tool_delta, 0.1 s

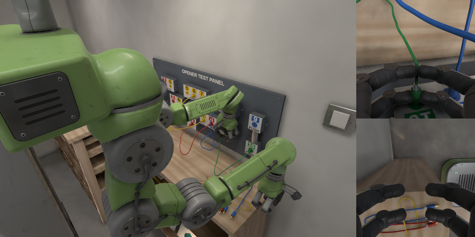R 281 682 503, 0 100 0, -76 0 -65, 24, tips 18 -20 131, 18 20 131, -18 20 131, -18 -20 131. L 191 627 860, -2 96 27, -63 -22 75, 0, tips 19 9 130, 18 -6 130, -18 -10 129, -18 12 129. Base. Camera 805, -3 51 86, 100 6 0

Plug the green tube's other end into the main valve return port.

R500501507500500477501t500500500i500500500m500500500r500499500 L502497488500500500522t500511501i500486501m500491502r500507501 B500500500
